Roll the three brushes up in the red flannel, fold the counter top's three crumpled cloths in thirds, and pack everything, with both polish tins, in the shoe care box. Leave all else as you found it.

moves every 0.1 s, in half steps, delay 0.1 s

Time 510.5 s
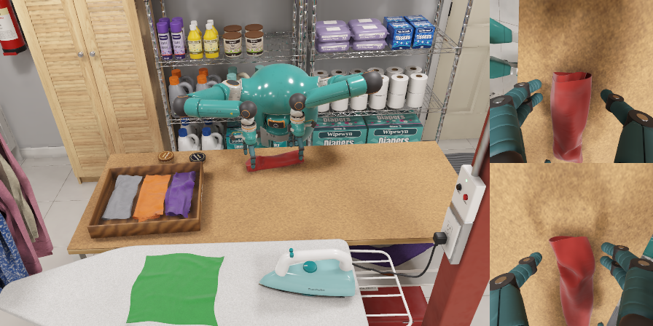C536 R489767624500600500482500598090t500446646i512553647m488553647e420715653 L537767636500600500518500402089t500554646i512447647m488447647e611694643

R500526500 L500526500
R500526500 L500526500
R500524500 L500524500
R500520500 L500518500
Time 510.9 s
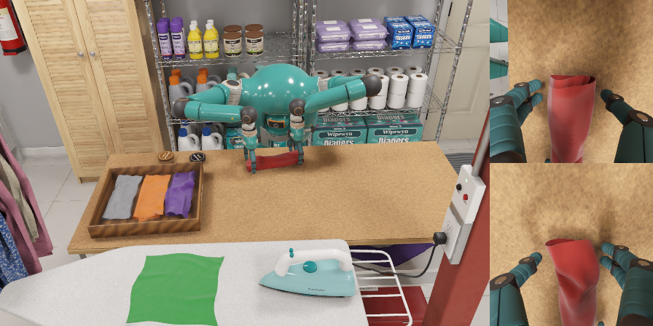C536 R489773624500600500482500598090t500446646i512553647m488553647e419718653 L537772636500600500518500402089t500554646i512447647m488447647e610697641

R500512500 L500510500
hold
hold
Rt500506500i500496500m500496500 L500500500t500494500i500504500m500503500
Rt500507500m500495500 Lt500493500i500505500m500504500
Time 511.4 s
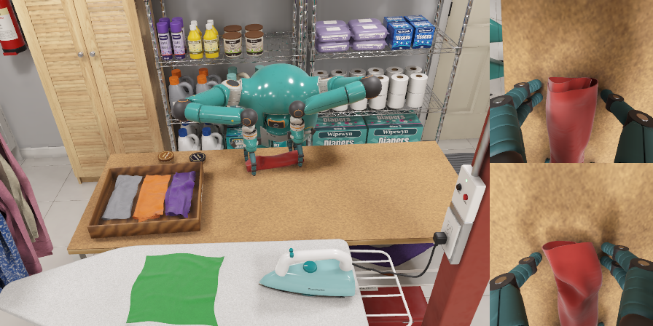C536 R489774624500600500482500598089t500446646i512552647m488552647e419719653 L537774636500600500518500402088t500553646i512448647m488448647e610697641

Ri500495500m500495500
Rt500502500i500495500m500495500 Lt500498500i500505500m500504500
Ri500495500m500495500 Li500505500m500504500
Rt500501500i500495500m500495500 Li500505500m500504500
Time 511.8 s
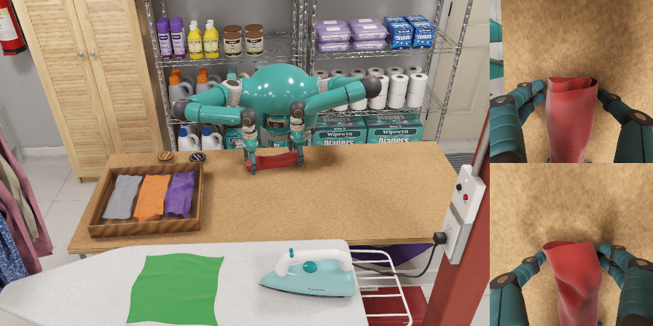C536 R489774624500600500482500598077t500452646i512546647m488546647e419719653 L537774636500600500518500402077t500548646i512455647m488453647e610697641

Rt500502500i500495500m500495500 Lt500498500i500505500m500504500
Rt500503500i500495500m500495500 Lt500497500i500505500m500504500
Rt500503500i500495500m500495500 Lt500497500i500505500m500504500
Rt500503500i500495500m500495500 Lt500497500i500505500m500505500
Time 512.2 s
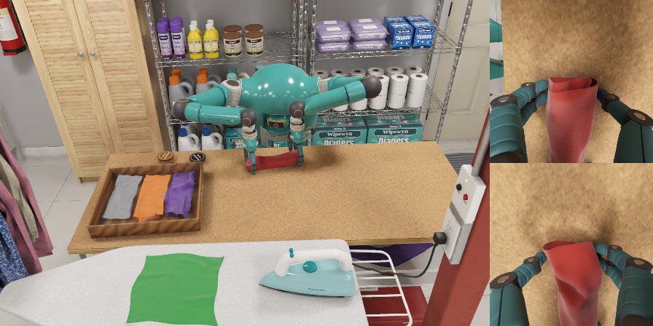C536 R489774624500600500482500598070t500454646i512541647m488541647e419719653 L537774636500600500518500402071t500546646i512459647m488457647e610697641

Rt500503500i500495500m500495500 Lt500497500i500505500m500505500
Rt500504500i500495500m500495500 Lt500496500i500505500m500505500
Rt500504500i500495500m500495500 Lt500495500i500505500m500505500
Rt500505500i500495500m500495500 Lt500495500i500505500m500505500
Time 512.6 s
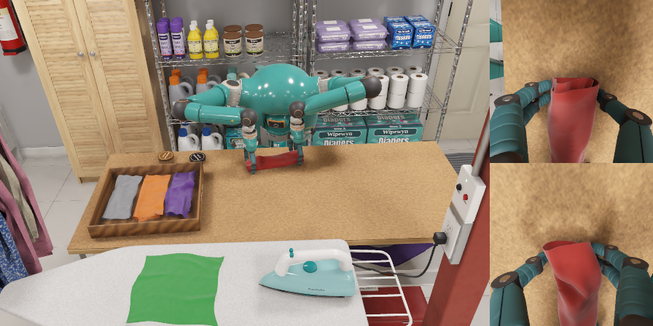C536 R489774624500600500482500598061t500458646i512536647m488536647e419719653 L537774636500600500518500402062t500542646i512464647m488462647e610697641

Rt500505500i500495500m500495500 Lt500495500i500505500m500505500
Rt500505500i500495500m500495500 Lt500495500i500505500m500505500
Rt500505500i500495500m500495500 Lt500495500i500505500m500505500
Rt500505500i500495500m500495500 Lt500495500i500506500m500506500
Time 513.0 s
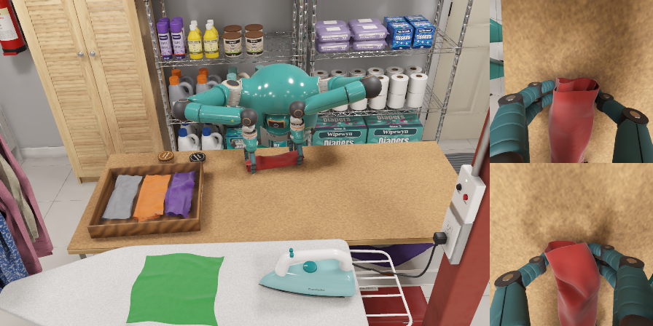C536 R489774624500600500482500598048t500464646i512530647m488530647e419719653 L537774636500600500518500402050t500536646i512469647m488467647e610697641

Rt500505500i500495500m500495500 Lt500495500i500506500m500506500
Rt500506500i500495500m500495500 Lt500495500i500506500m500506500
Rt500506500i500495500m500495500 Lt500494500i500506500m500506500
Rt500506500i500495500m500495500 Lt500494500i500506500m500506500
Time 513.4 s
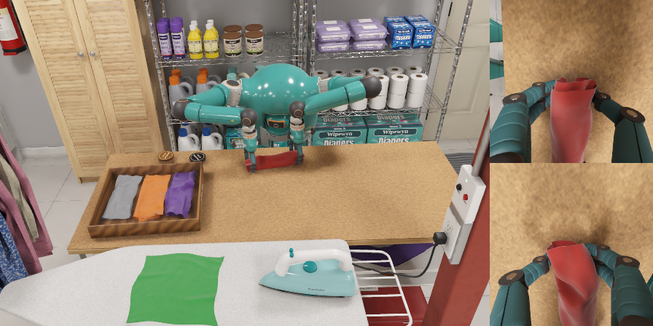C536 R489774624500600500482500598039t500469646i512525647m488525647e419719653 L537774636500600500518500402043t500533646i512473647m488472647e610697641

Rt500506500i500495500m500495500 Li500506499m500506499
Rt500506500i500495500m500495500 Lt500499499i500507499m500507499
Rt500506500i500495500m500494500 Li500508499m500507499
Rt500507500i500494500
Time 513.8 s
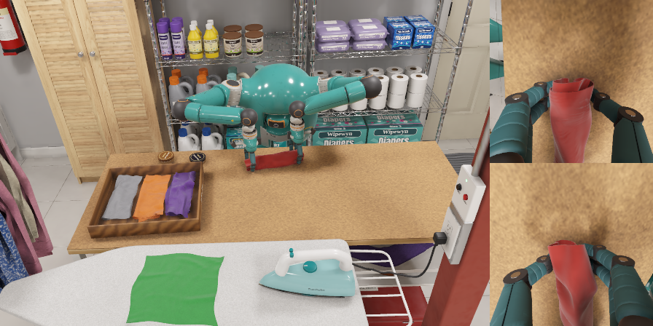C536 R489774624500600500482500598030t500474647i512519647m488522648e419719653 L537774636500600500518500402040t500534646i512477647m488477647e610697641

Rt500502499i500494500m500493499 Lt500499499i500507499m500506499
Ri500494500m500497499 Lt500499500m500506500
Ri500494500 Lt500499500i500507500
Ri500493499 Lt500499500m500506500
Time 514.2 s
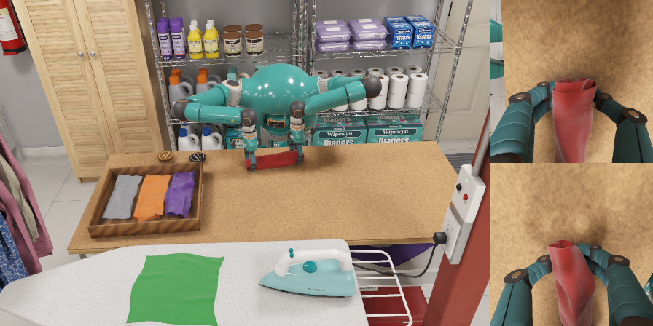C536 R489774624500600500482500598028t500473646i512515648m488522647e419719653 L537774636500600500518500402040t500537646i512480648m488480648e610697641

Ri500493499 Lt500499499i500507499m500507499
Rt500502499i500492499 Li500509499m500508499
R500500500 Lt500499500m500508499
Ri500494500 Lt500499500i500508499m500508499
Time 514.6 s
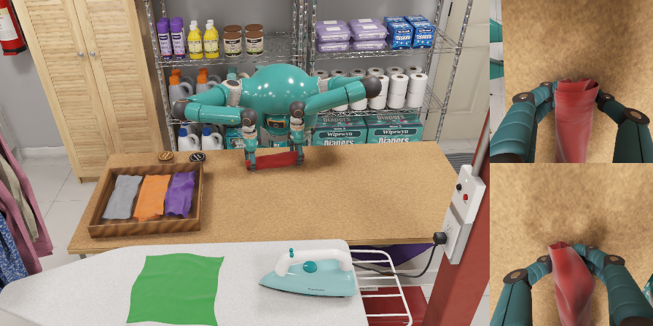C536 R489774624500600500482500598023t500474645i512508647m488521647e419719653 L537774636500600500518500402040t500540646i512483648m488483648e610697641

Ri500494500 Lt500499500i500504499m500508499
Ri500494499 Lt500499500m500508499
Ri500498499m500498499 Lt500499500m500509499
Rt500504499i500497498m500495499 Lt500496500i500506498m500506498
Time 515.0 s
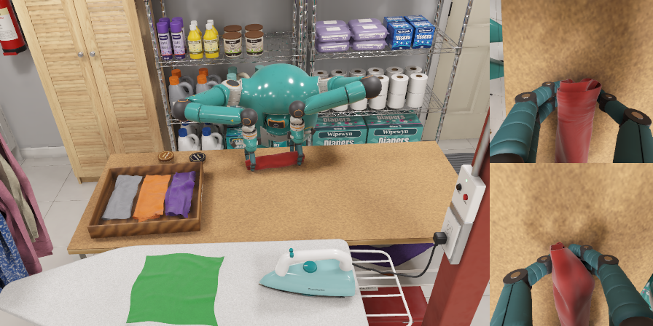C536 R489774624500600500482500598019t500475645i512503646m488520647e419719653 L537774636500600500518500402040t500543646i512485648m488486649e610697641

Rt500508498i500496498m500493498 Lt500492499i500509497m500508496
Rt500509498i500495498m500493498 Lt500489498i500510496m500509495
Rm500494498 Lt500489499
Rt500505499i500496499m500495499 Li500508497
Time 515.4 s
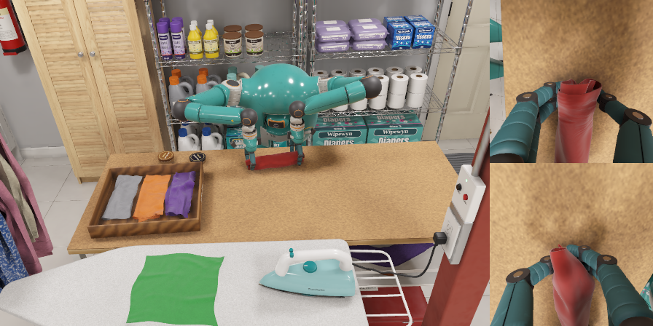C536 R489774624500600500482500598007t500482644i512499645m488514645e419719653 L537774636500600500518500402032t500539645i512490646m488490646e610697641

Rt500504499i500496499m500496499 Lt500491499i500507498m500507498
Rt500504499
Rt500504499i500496499m500497500 Lt500493499i500505499m500507499
Lt500495499i500505499m500506499
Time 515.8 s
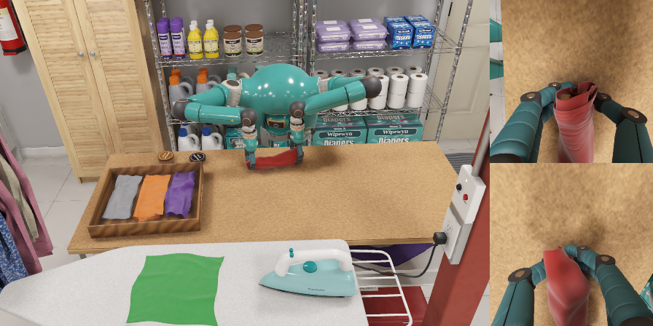C536 R489774624500600500482500598004t500483644i512498645m488511645e419719653 L537774636500600500518500402018t500531644i512497644m488496645e610697641

Rt500504499m500497500 Lt500495500m500505499
Rt500505499i500495498m500497499 Lt500496500i500504500m500505499
Lt500496500i500503500m500505499
Rm500497499 Lt500496499i500504500
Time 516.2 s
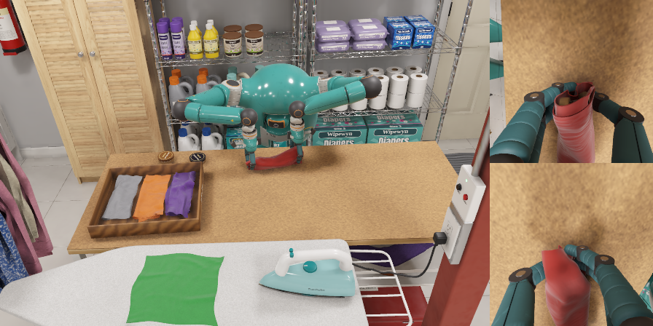C536 R489774624500600500482500598003t500483644i512498646m488510645e419719653 L537774636500600500518500402011t500528644i512501644m488499645e610697641

Rt500506498 Lt500495499m500505499
Lt500496499
Lt500499501i500500501m500502501
Lt500501501
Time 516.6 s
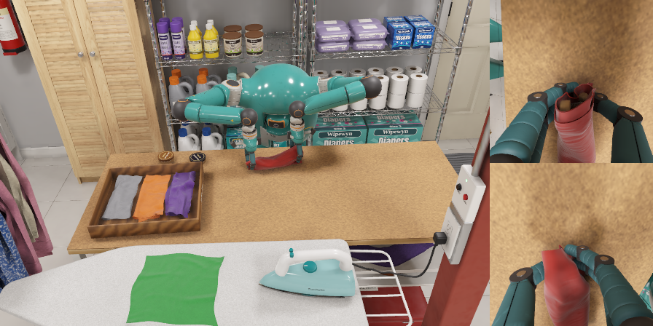C536 R489774624500600500482500598003t500484644i512498646m488509645e419719653 L537774636500600500518500402008t500527645i512503645m488501645e610697641

Li500500501
Lt500498500
hold
R500496500 L500496500m500502499
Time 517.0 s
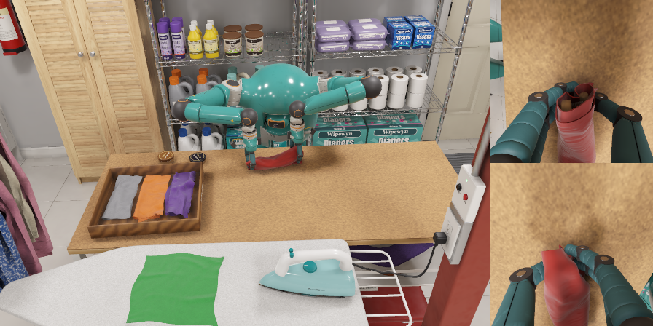C536 R489774624500600500482500598003t500484644i512498646m488509645e419719653 L537774636500600500518500402008t500527645i512503645m488501646e610697641

R500492500 L500492500
R500486500 L500488500
R500484500 L500486500
R500482500 L500482500
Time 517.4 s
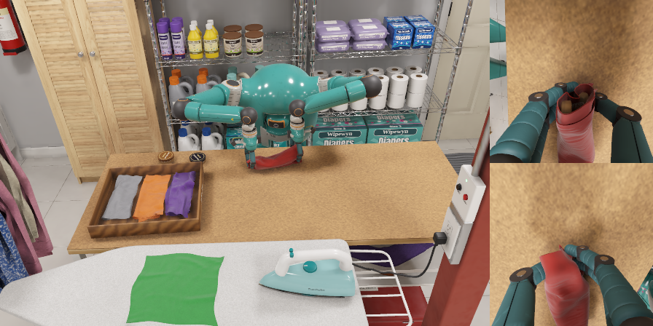C536 R489771624500600500482500598002t500484644i512498646m488508645e419718653 L537771636500600500518500402008t500527645i512503645m488501646e610697641

R500482500 L500480500
R500480500m500498500 L500480500
R500478500 L500478500
R500474498 L500476498
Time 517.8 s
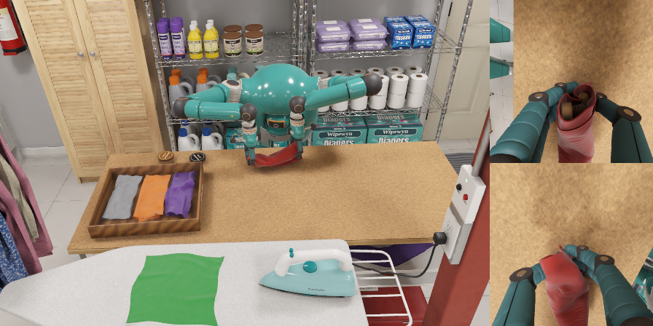C536 R489767624500600500482500598002t500484644i512498646m488508645e420716653 L537767636500600500518500402007t500527645i512503645m488501646e611695642

R500472498t500506498 L500474498
R500472498e505478503 L500472498
R499470496e505478503 L499468496
R499466496m500498499 L500466498
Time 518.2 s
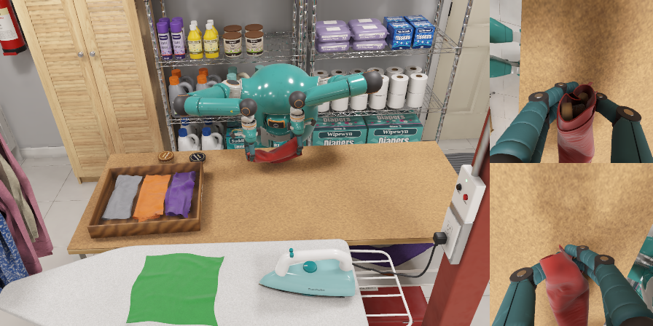C536 R489760623500600500482500598002t500484644i512498646m488508645e420712654 L537760635500600500518500402007t500527645i512503645m488501646e611693644

R499464496 L499466496
R499464496 L499462496e498482511
R500462498 L499460496e499480513
R500472498 L500472498
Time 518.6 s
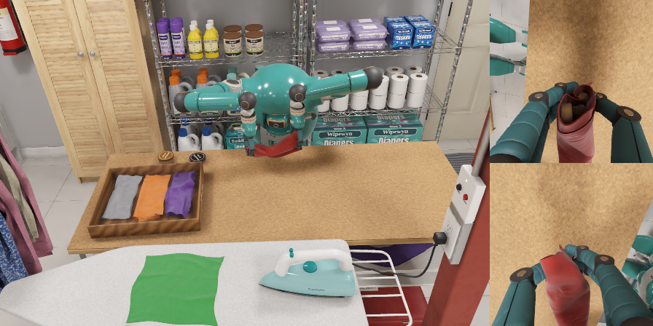C536 R489753623500600500482500598002t500484644i512498646m488507645e421709654 L537753634500600500518500402007t500527645i512503645m488502646e611689646

hold
hold
R500500500
L500500500
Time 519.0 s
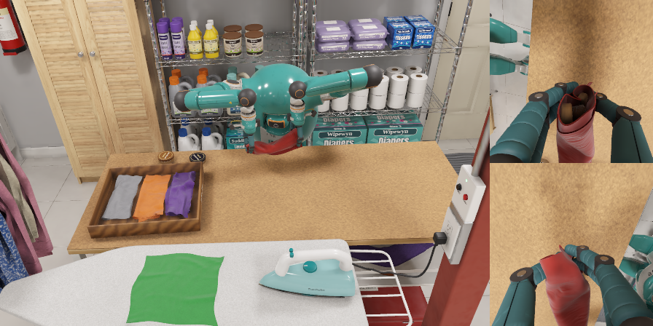C536 R489751622500600500482500598002t500484644i512498646m488507645e422709654 L537751634500600500518500402007t500527645i512503645m488502646e611689646

hold
hold
hold
B500498500
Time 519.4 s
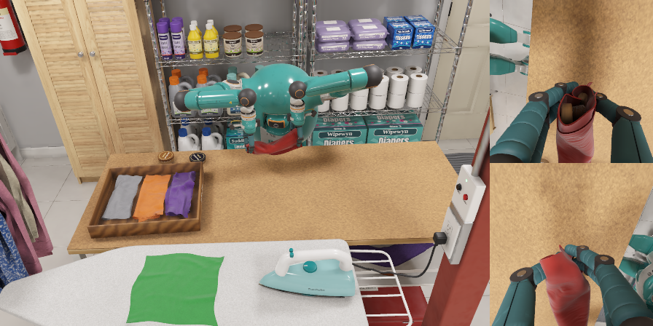C536 R489751622500600500482500598002t500484644i512498646m488507645e422709654 L537751634500600500518500402007t500527645i512503645m488502646e611689646

B500496500
B500495500
B500494500
B500493500
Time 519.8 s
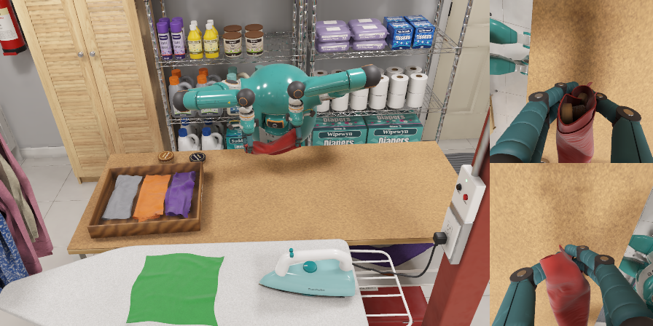C536 R486751623500600500482500598002t500484644i512498646m488507645e420709654 L535751635500600500518500402007t500527645i512503645m488502646e609689646

Lt500498500 B500492500
B500491500
B500490500
Lt500498499 B500489499
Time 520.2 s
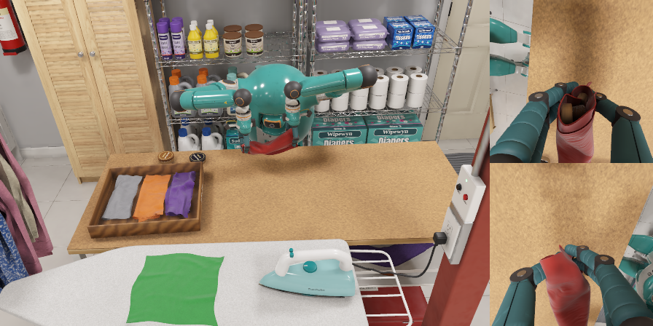C536 R483751623500600500482500598002t500484644i512498646m488507645e416709654 L531751635500600500518500402007t500526645i512503645m488502646e605689647

B499490499
Lt500498499 B499490500
B500490500
B500491500
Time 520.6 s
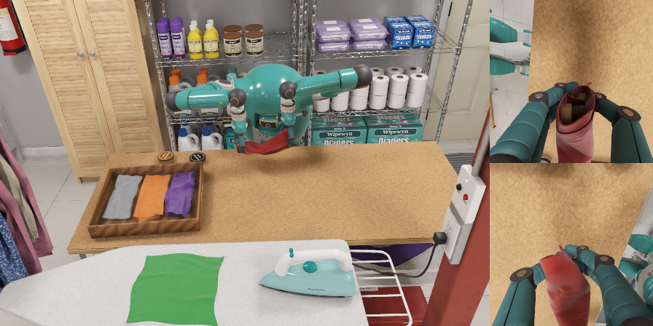C536 R478751624500600500482500598002t500484644i512498646m488507645e411709655 L527751635500600500518500402006t500525645i512503645m488502646e601689647

B500492500
B500493500
B500494500
B500496500
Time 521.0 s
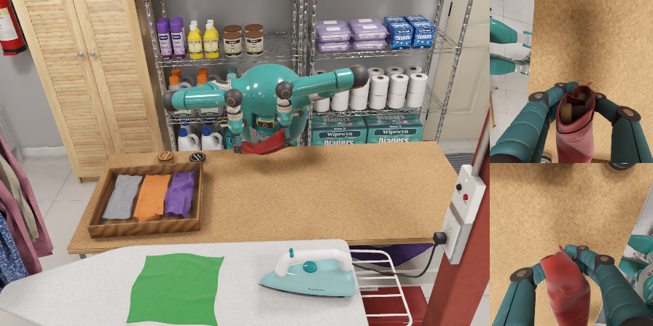C536 R475751624500600500482500598002t500484644i512498646m488507645e408709655 L523751636500600500518500402006t500525645i512503645m488502646e597689647

B500497500
hold
hold
B500498500
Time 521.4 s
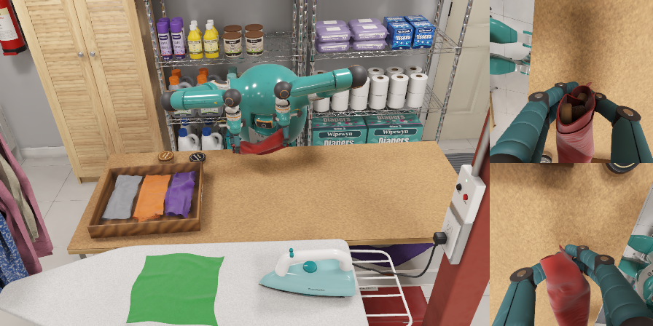C536 R474751624500600500482500598002t500484644i512498646m488507645e407709655 L523751636500600500518500402006t500525645i512503645m488502646e597689647

B500496500
B500495500
B500494500
B500493500
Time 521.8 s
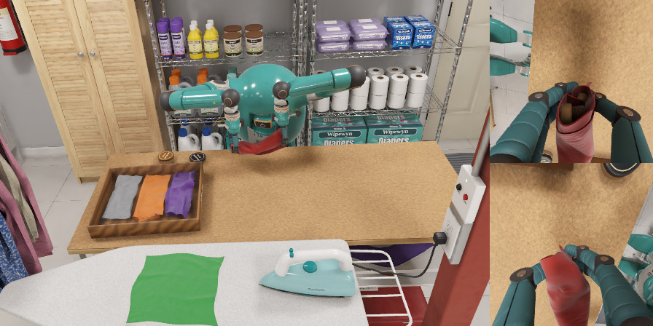C536 R472751624500600500482500598002t500484644i512498646m488507645e405709655 L521751636500600500518500402006t500525645i512503645m488502646e595689647

B500492500
B500491499
B500490499
B499490500
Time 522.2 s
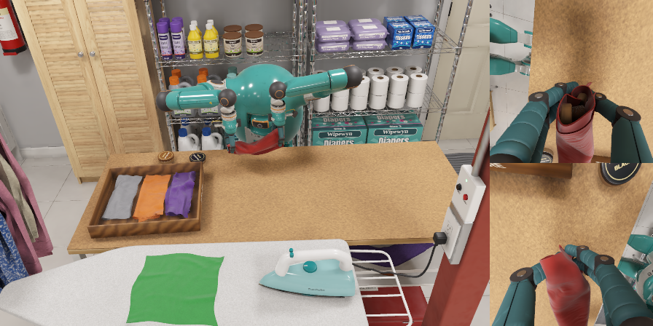C536 R468751624500600500482500598002t500484644i512498646m488507645e401709656 L516751636500600500518500402006t500525645i512503645m488502646e591689648

B499490500
B500490500
B500490500
B500491500
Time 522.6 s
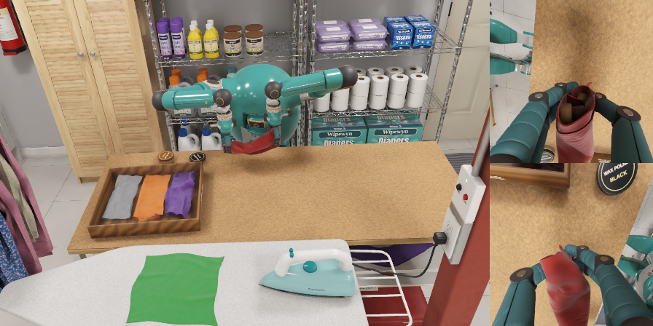C536 R464751625500600500482500598002t500484644i512498646m488507645e397709656 L512751636500600500518500402006t500525645i512503645m488502646e586689648

B500492500
B500493500
B500494500
B500495500
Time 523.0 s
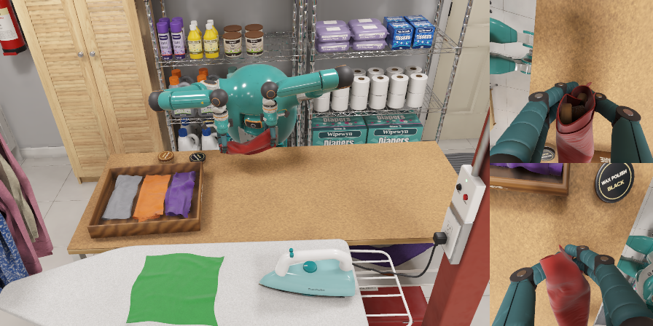C536 R461751625500600500482500598002t500484644i512498646m488507645e394709656 L509751637500600500518500402006t500525645i512503645m488502646e583689648

B500497500
hold
B500499500
B500498500
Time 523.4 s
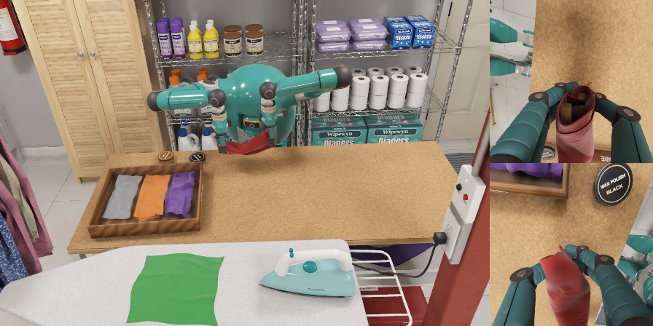C536 R460751625500600500482500598002t500484644i512498646m488507645e393709657 L508751637500600500518500402006t500525645i512503645m488502646e582689648

B500497500
B500496499
B500494499
B500493500
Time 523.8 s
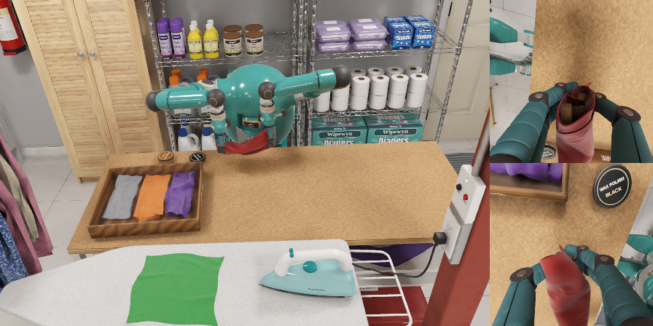C536 R458751625500600500483500598002t500484644i512498646m488507645e391709657 L506751637500600500517500402006t500525645i512503645m488502646e580689648

B500492500
B500491500
B500490500
B499490500
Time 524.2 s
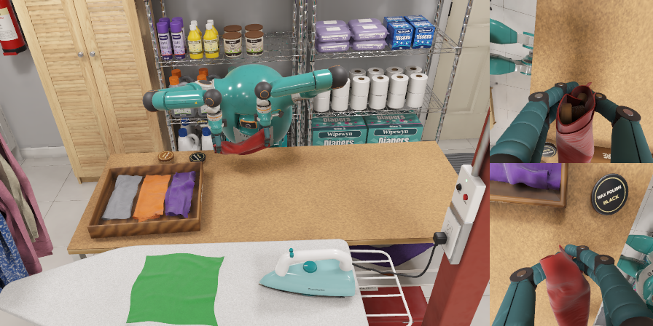C536 R454751625500600500482500598002t500484644i512498646m488507645e387709657 L502751637500600500517500402006t500525645i512503645m488502646e576689649

B499490500
B500490500
B500490500
B500491500
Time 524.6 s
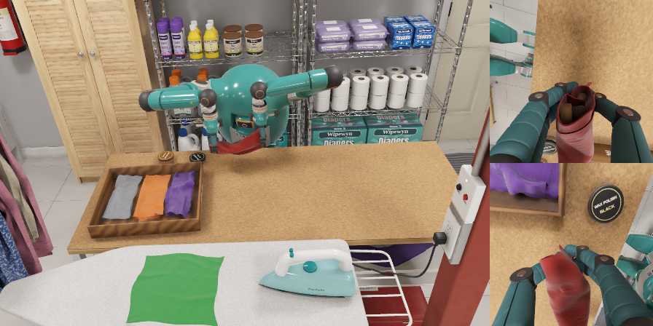C536 R449751626500600500482500598002t500484644i512498646m488507645e383709658 L497751638500600500517500402006t500525645i512503645m488502646e572689649

B500491500
B500492499
B500493499
B500495500
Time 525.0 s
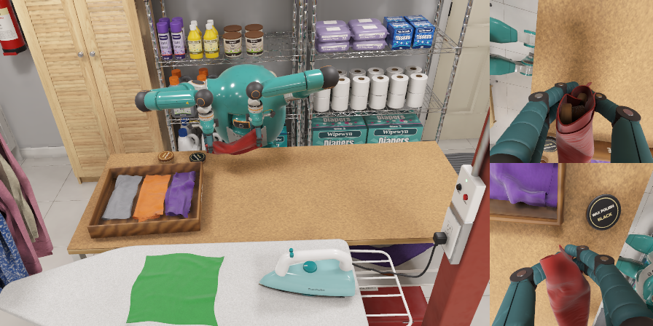C536 R445751626500600500483500598002t500484644i512498646m488507645e379709658 L494751638500600500517500402006t500525645i512503645m488502646e568689649

B500496500
hold
hold
B500499500
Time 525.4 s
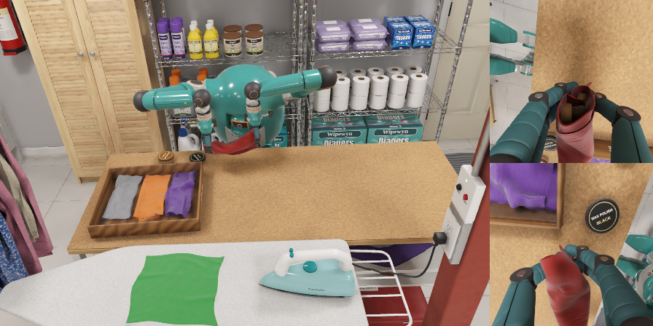C536 R445751626500600500483500598002t500484644i512498646m488507645e378709658 L493751638500600500517500402006t500525645i512503645m488502646e567689649

B500498500
B500496500
B500495500
B500493500
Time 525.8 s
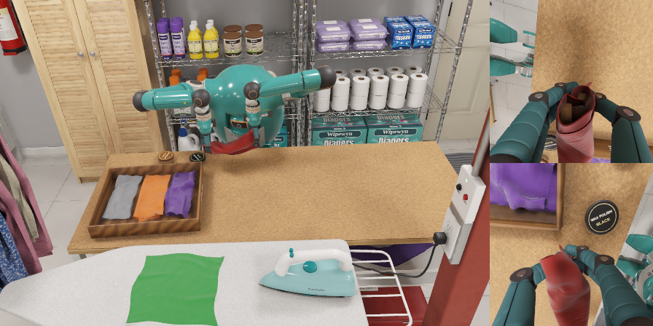C536 R443751626500600500483500598002t500484644i512498646m488507645e376709658 L492751638500600500517500402006t500525645i512503645m488502646e566689649

B500492500
B500491500
B499491500
B499490500
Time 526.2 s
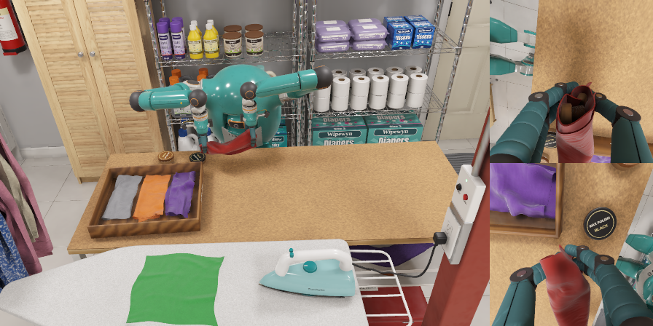C536 R439751627500600500483500598002t500484644i512498646m488507645e373709659 L488751638500600500517500402006t500525645i512503645m488502646e562689650

B500490500
B500490500
B500490500
B500490500
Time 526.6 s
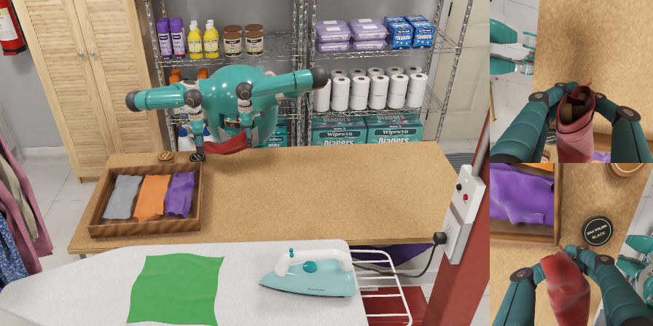C536 R435751627500600500483500598002t500484644i512498646m488507645e368709659 L483751639500600500517500402006t500525645i512503645m488502646e558689650

B500491500
B500492500
B500493499
B500495499
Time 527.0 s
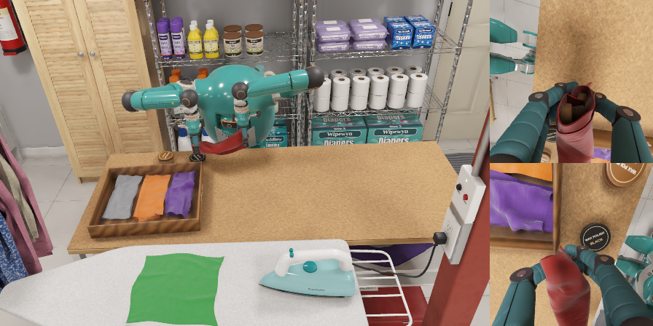C536 R431751628500600500483500599002t500484644i512498646m488507645e364709659 L479751639500600500517500401006t500525645i512503645m488502646e554689650

B500496500
hold
B500499500
B500499500
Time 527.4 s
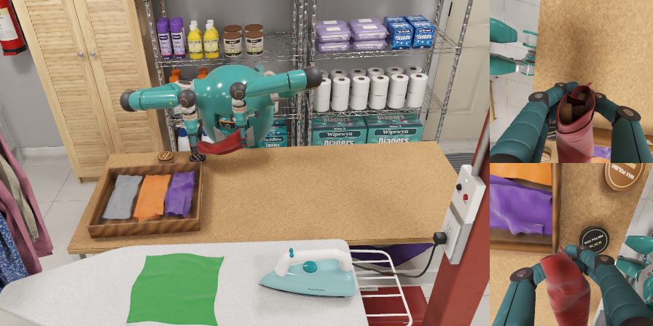C536 R430751628500600500483500599002t500484644i512498646m488507645e363709660 L479751639500600500517500401006t500525645i512503645m488502646e553689650

B500498500
B500496500
B500495500
B500494500
